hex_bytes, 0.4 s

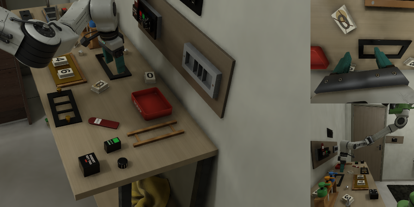R -113 711 1126, 13 99 10, -60 0 80, 70. Base. Camera 1590, 3 62 79, 100 -5 0

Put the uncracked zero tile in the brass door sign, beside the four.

67C67A8B18CA643B28418800800800
